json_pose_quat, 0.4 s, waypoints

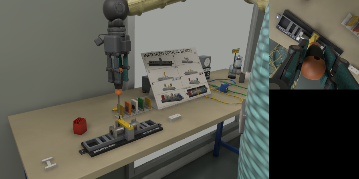R 602 -341 232, -3 2 -100, -15 -99 -2, 31. Camera 213 300 433, 43 -85 -32, -89 -45 0
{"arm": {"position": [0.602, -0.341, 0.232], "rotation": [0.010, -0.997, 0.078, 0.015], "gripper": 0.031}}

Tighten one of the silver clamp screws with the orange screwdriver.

{"arm": {"position": [0.601, -0.341, 0.229], "rotation": [0.021, -0.885, 0.465, 0.012], "gripper": 0.022}}
